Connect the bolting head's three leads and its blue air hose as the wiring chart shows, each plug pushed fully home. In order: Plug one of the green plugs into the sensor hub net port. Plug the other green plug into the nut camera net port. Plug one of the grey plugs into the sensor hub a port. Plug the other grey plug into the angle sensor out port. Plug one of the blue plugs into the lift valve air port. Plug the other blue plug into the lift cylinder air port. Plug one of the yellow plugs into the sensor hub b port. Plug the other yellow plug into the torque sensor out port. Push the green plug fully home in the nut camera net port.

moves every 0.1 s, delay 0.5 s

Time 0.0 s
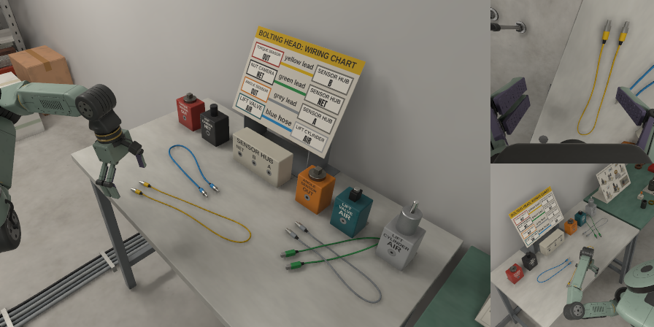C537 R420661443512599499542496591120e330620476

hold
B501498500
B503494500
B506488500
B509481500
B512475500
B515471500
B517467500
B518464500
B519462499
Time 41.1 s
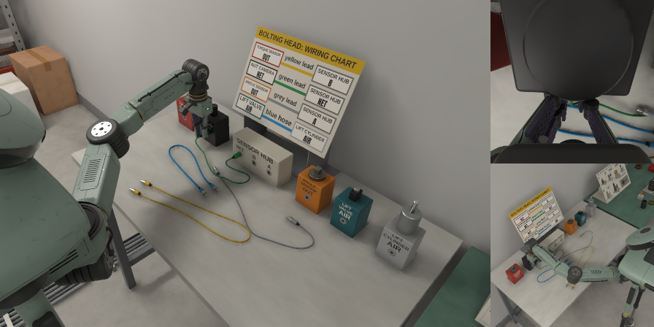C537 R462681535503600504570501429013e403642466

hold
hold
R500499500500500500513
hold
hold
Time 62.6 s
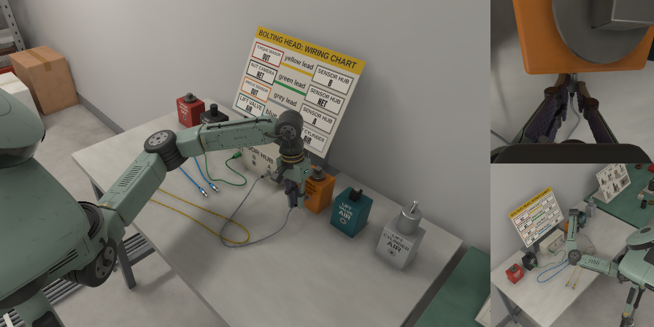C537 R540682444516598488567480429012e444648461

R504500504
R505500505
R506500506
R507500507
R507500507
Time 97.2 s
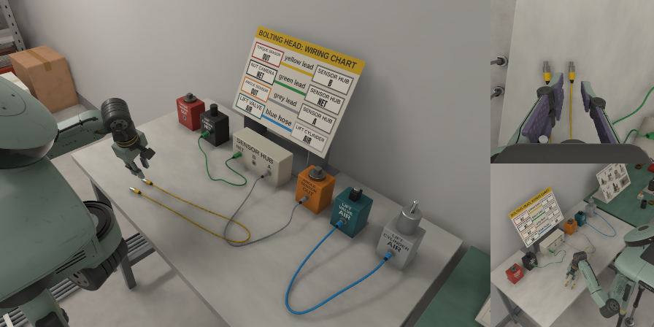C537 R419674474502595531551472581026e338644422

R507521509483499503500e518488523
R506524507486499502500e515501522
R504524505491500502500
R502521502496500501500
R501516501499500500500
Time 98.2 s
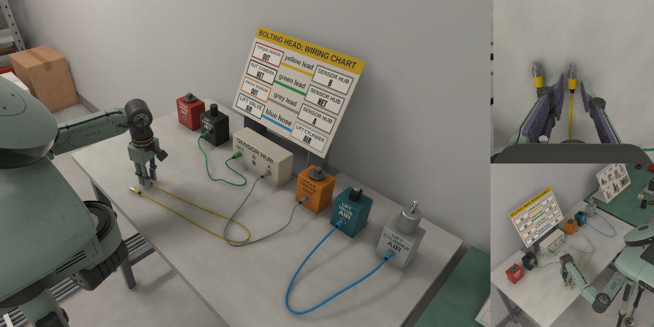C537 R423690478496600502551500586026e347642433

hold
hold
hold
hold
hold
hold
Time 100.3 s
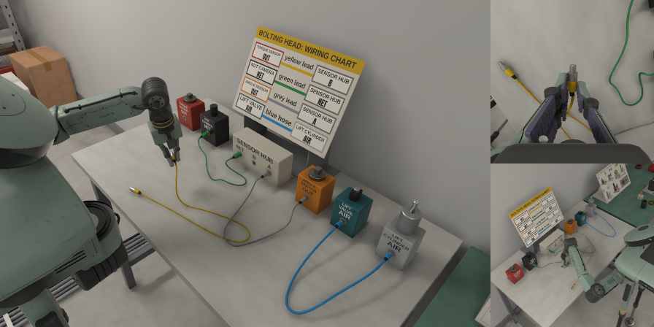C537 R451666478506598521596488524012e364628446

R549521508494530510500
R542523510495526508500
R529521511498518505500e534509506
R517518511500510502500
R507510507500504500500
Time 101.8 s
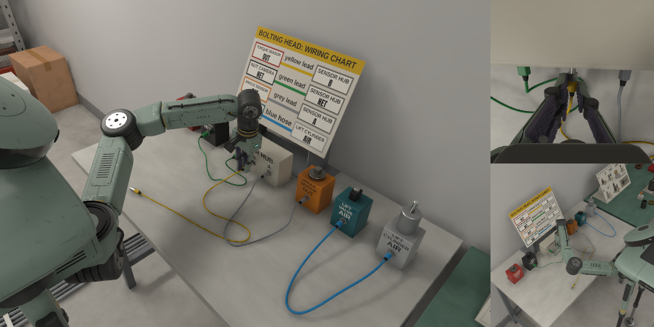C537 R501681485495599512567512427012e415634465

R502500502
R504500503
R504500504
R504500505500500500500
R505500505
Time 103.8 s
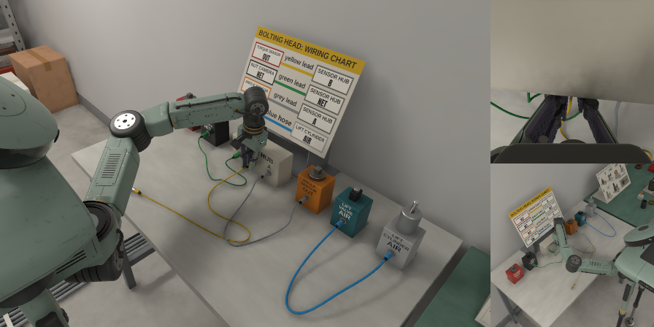C537 R505682489494599511570512429012e420635466

hold
hold
hold
hold
R499494498500501500500
R496484494500502500500e496489497
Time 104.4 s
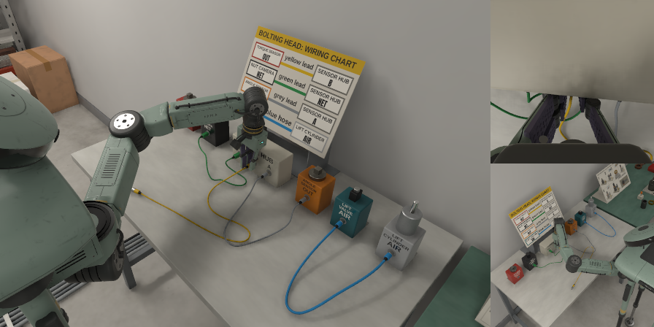C537 R505682489494599511570512429023e420635466

R485477491502497498500
R470476489505487495500
R456480488507477491500
R447484488508471488500e432489484
R442487489507468486500e428492478
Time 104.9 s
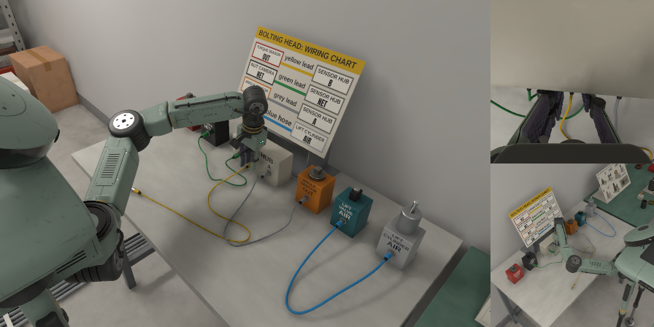C537 R504678488495599511569512428026e419633465

R442489489504467486500e431497473
R441493489501466487500
R440497489498466488500
R439500489495465489500e445510464
R440504489492465491500e452509462
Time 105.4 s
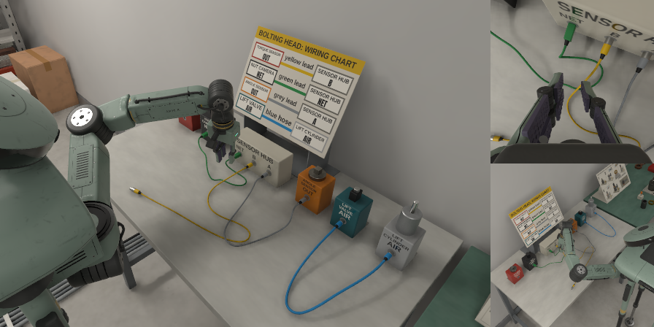C537 R483669482504597523591506459026e396628461

R441507489490466494500e459508462
R441510489488466497500e465507463
R442512489487466499500e472504464
R445512489487467500500e477503466
R455510491489473501500e484501473
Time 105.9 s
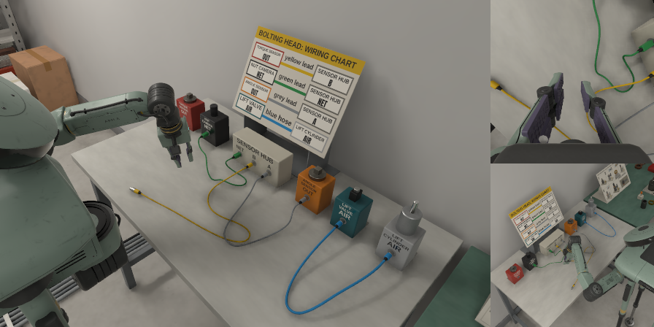C537 R447667476510596526594482529026e356631439

R467508494492481502500
R480505496495488502500
R492502499
hold
R500500500
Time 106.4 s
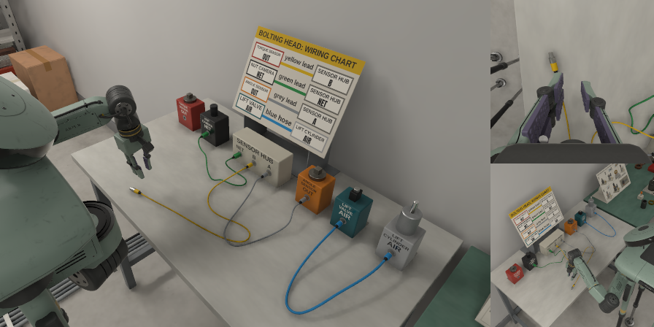C537 R417672470503600509560491579026e340634420

hold
R502506499499500501500
R505517497499500502500
R507527497499500502500
R507531497499500502500
R505529498499500502500e501507506
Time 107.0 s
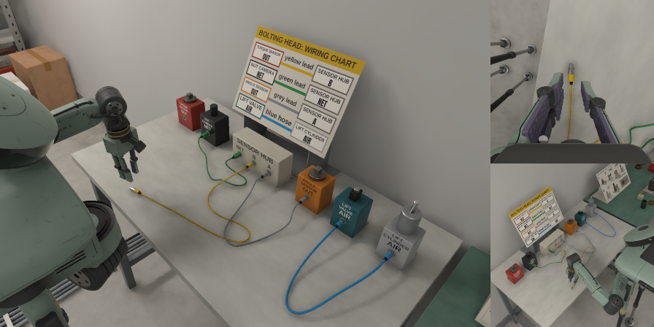C537 R412673469500600505551496586026e339634417

R503524499e500506503
R501515499
hold
hold
hold
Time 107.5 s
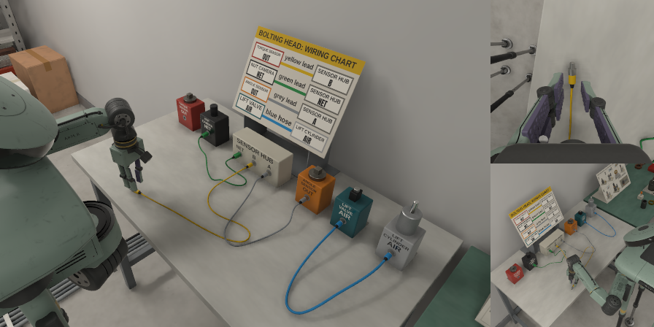C537 R415684468497600503551499586026e340637421

R500500500500500500474
hold
hold
hold
hold
hold
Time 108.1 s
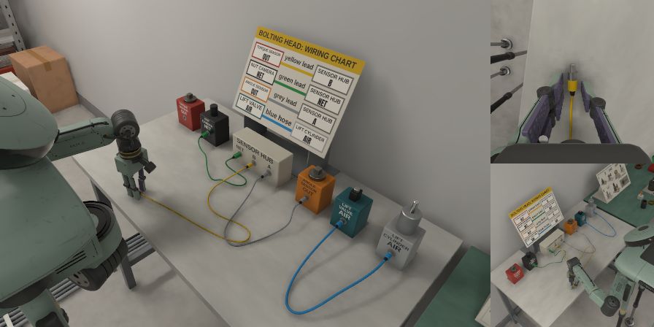C537 R415691467496600502552500586026e340639421

hold
hold
R500498500500501500500
R500489500500503500500
R500477501500506500500
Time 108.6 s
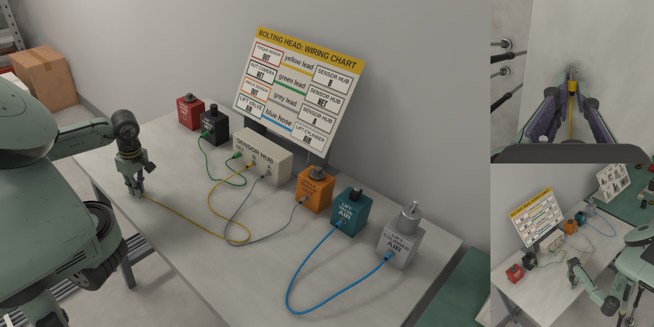C537 R415691467496600502551500586012e340639421

R500463506501511500500
R501456514503516501500e508485506
R504462531507523501500e511489513
R506475548511529502500e512499519
R508484556514531503500e512505521
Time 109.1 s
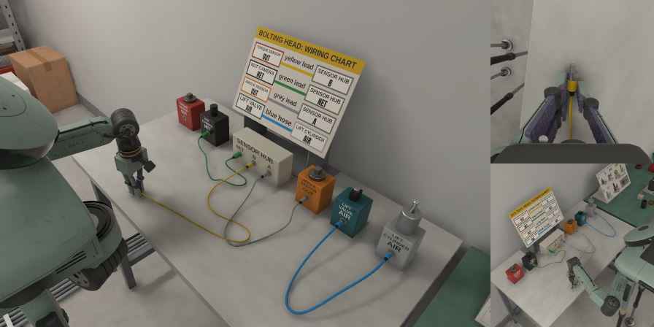C537 R415689467496600502553500585012e340638421

R508487560515532505500e513505521
R508491560513532508500e516503522
R508496560511531511500e520501524
R509501559508530514500e524499526
R510505559505530516500e529497528
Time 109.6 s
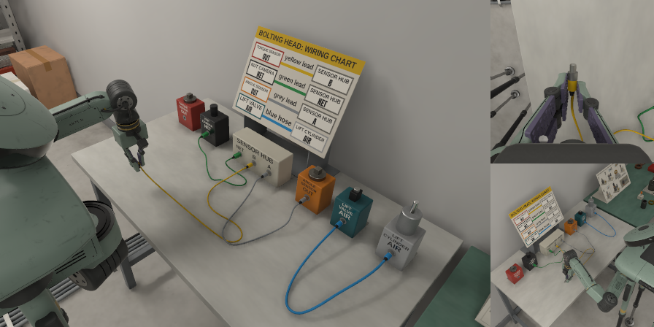C537 R417669483498599516584493554012e346634429

R509509559501529518500e536497531
R509513560498528519500e544497533
R510515557496527519500e548499531
R510516557495527519500e555501532
R512518550495524517500
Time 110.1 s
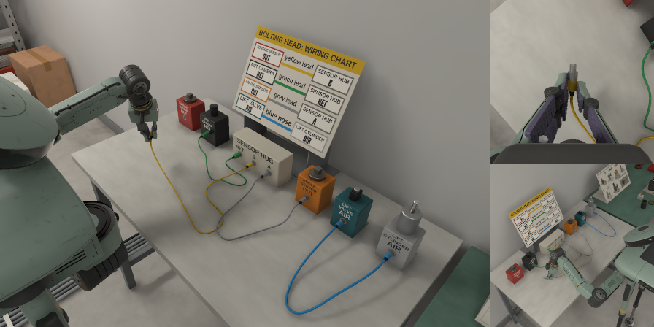C537 R422666513497594533600503503012e355635440

R514520542495521514500
R513519529497514509500
R511516516500508504500
R506510507501504502500
hold
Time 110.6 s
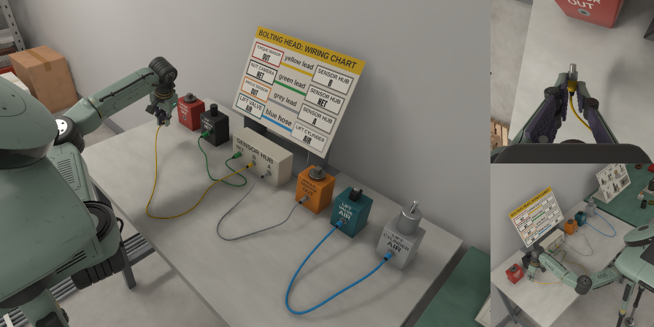C537 R428674547481593531578533447012e387635460

hold
hold
R501500501
R502501503500497500500
R503501504
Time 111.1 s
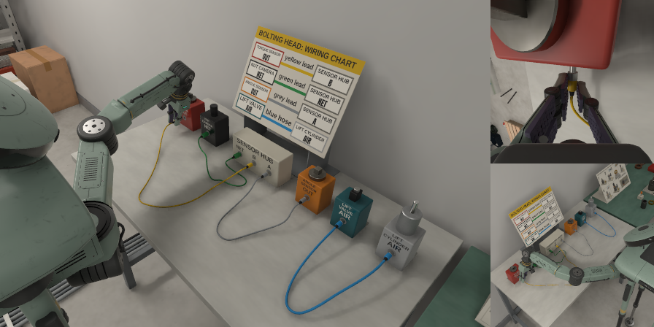C537 R434682558477592532562539432012e398639465

R504500504500498500500
R504500504
R504500504
R504500504
R504500504
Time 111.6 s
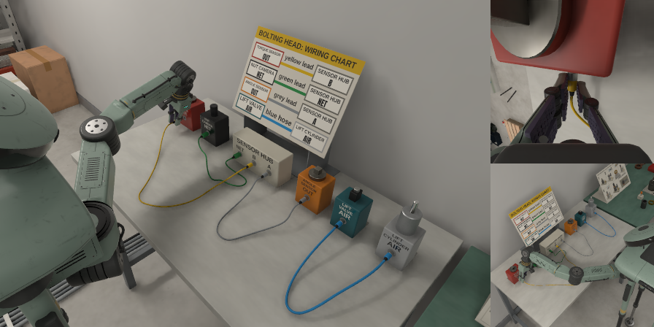C537 R435682559476592531564539434012e400639465

R505500504
R505500505
R506500506
R508500506
R508501506
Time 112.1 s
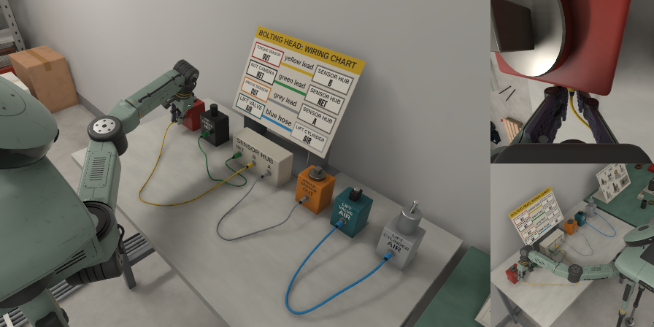C537 R436682561475592530565539434012e405640466

hold
hold
R503500502
R502500501
R501500500
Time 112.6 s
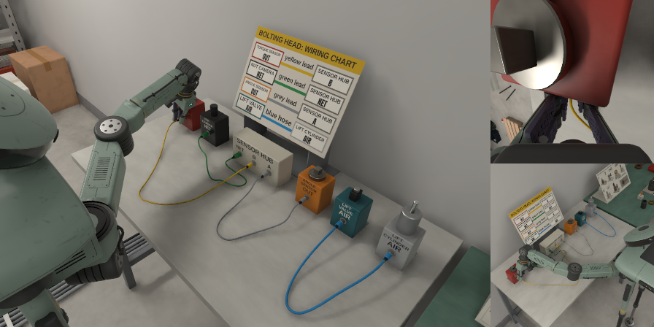C537 R438682562475592530565539435012e409640467

R500500500
hold
hold
R501500499500501500518
hold
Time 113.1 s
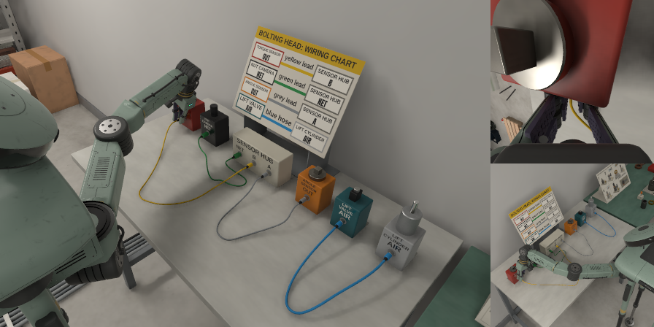C537 R438682562475592530565539435012e407640466

hold
hold
hold
hold
R499495497
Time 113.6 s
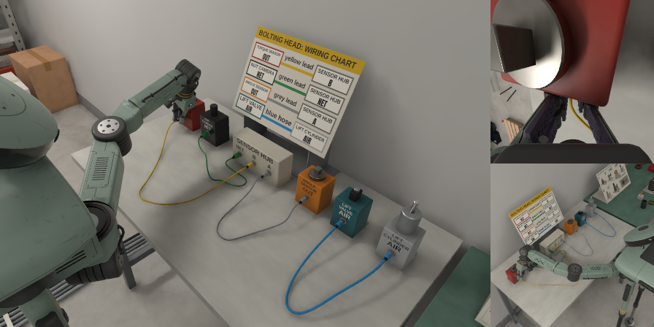C537 R438682562475592531564539434014e407640466

R499485491499502500500e491488495
R496474481500503499500
R490467472502503496500
R484464464503503492500
R480462459504503489500e439483472
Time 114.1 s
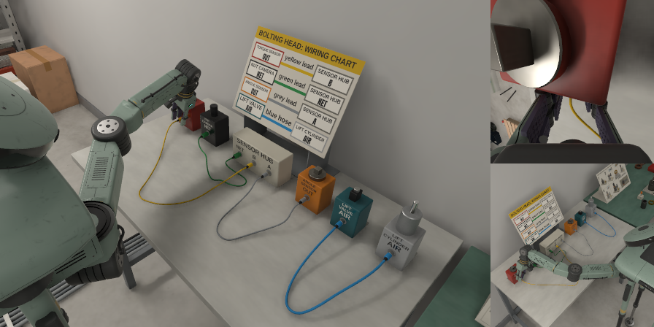C537 R438682561476592531564539434030e406640466

R479462458505502489500e442486468
R480464459504502489500e450491468
R484471466503502491500e462495473
R488479476502501493500e474500481
R493488486500501496500e486500489
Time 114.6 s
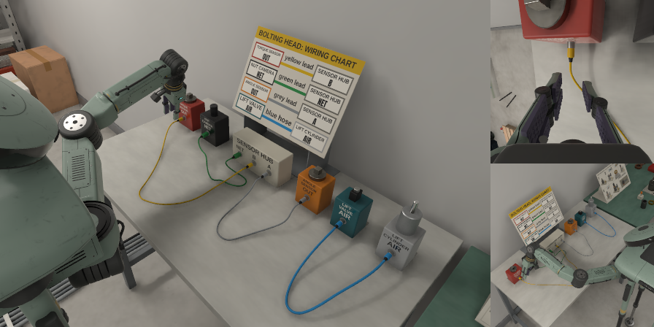C537 R431664545487592537564536432030e382630457

hold
R500499499500500499500
R500500500
hold
R505503501498500500496
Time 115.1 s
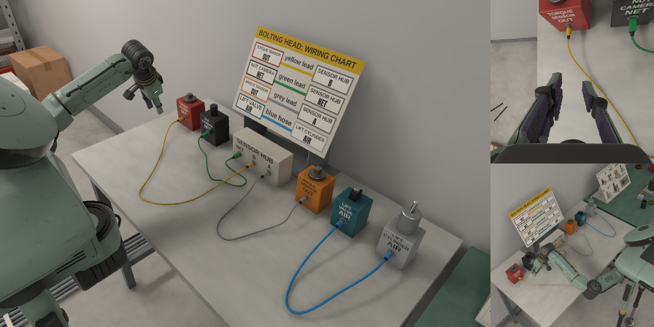C537 R424649529501590543567531433030e362627444

R514510502495500500500
R526518503491500500500
R537524504487500500500
R544529505485500500500e543506528
R547531505485500499500e548508528
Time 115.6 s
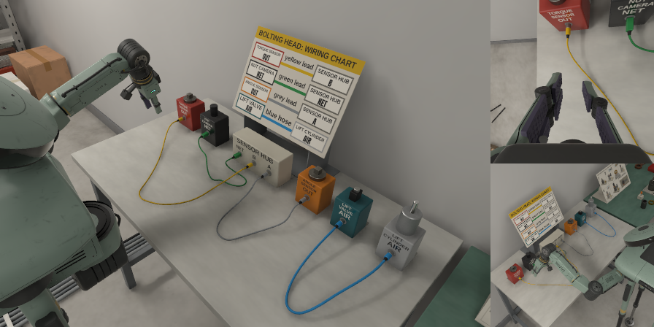C537 R423649529502590543567531433030e362628443

R547531505485500499500e550512525
R545531505486500499500
R535529505490500500500
R521526506495500500500
R510521506
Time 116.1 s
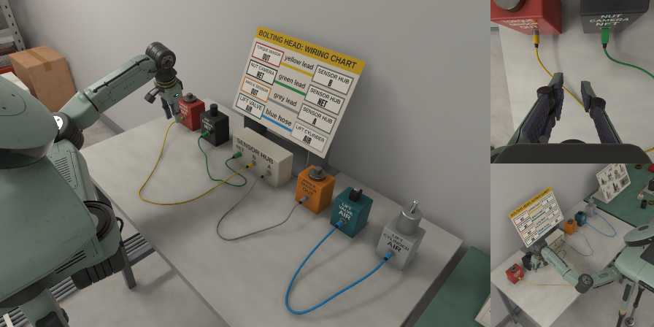C537 R442662531502598522567515428026e377630455

R506518505
R504512503
R502505502
R500500501500500500500
hold
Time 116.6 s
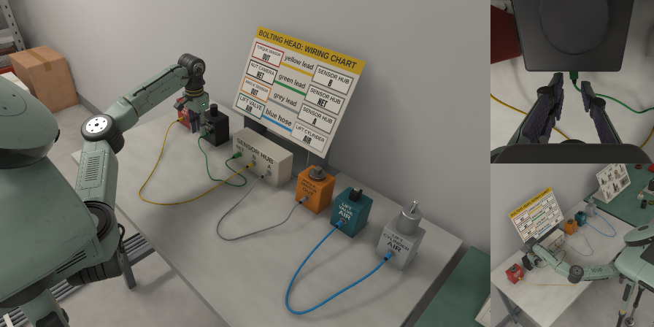C537 R460677534503600503567500426026e401638465

hold
R500500499500500500474
hold
R500500500
hold
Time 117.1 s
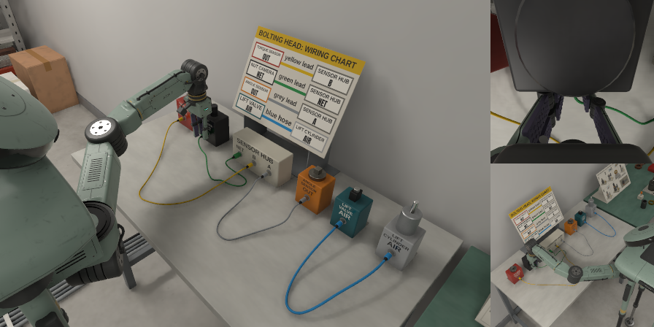C537 R462681535503600503567500426026e403641466

hold
hold
hold
hold
hold
hold
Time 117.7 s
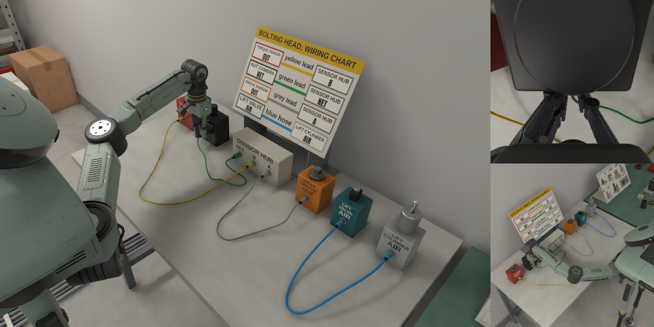C537 R462681535503600503567500426013e403641466

R501500501
R502500502
R504500504
R506500505
R506500505
R506501505
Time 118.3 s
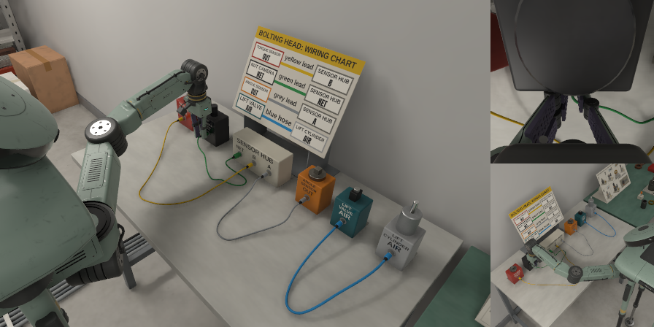C537 R462681535503600503568500426013e403641466

R505501505
R503501503
R502501502
R501501501
R500501500
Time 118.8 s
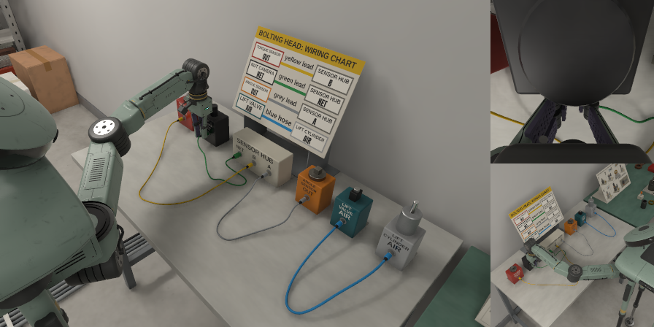C537 R462681535502600501567500426013e405641466

hold
hold
R501500500500500500517
hold
hold
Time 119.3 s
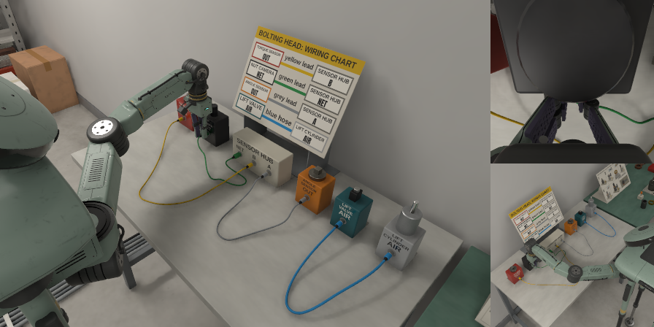C537 R462681535503600503568500426013e404641466

hold
hold
hold
R499499500
R497491498e496493497
